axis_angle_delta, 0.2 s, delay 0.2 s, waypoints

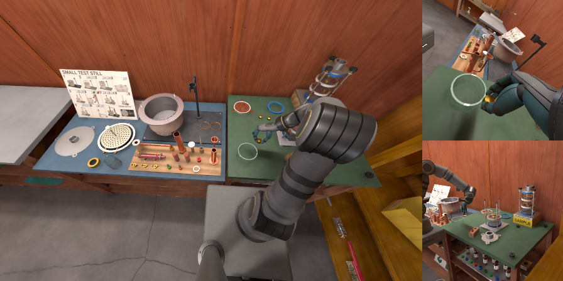R 384 -43 106, -19 8 -98, 42 91 -1, 15, tips 13 24 105, 18 50 105, 3 53 105. Base. Camera 9 163 666, 54 3 -84, 6 -100 0

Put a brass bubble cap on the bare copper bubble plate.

position: 13.0 0.8 -2.0; rotation: 0.00 -0.02 -1.00 27.6; gripper: 0.1; thumb: 0.1 1.0 -0.2; index: -0.1 -0.6 -0.2; middle: 0.0 -0.4 -0.2
base: 0.0 0.1 0.0
